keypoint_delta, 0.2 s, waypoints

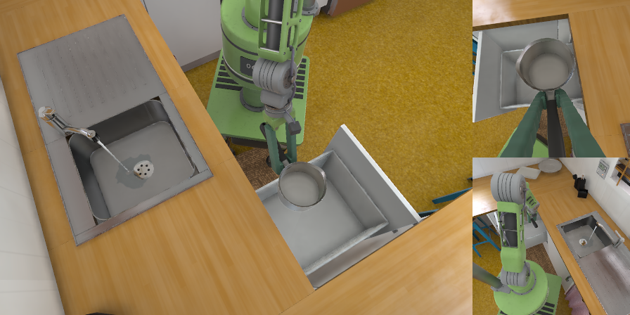R 141 809 332, 18 94 -30, -86 1 -51, 20. Camera 1788, -1 92 40, 100 1 0

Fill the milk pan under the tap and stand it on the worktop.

R452500516477500486509500508
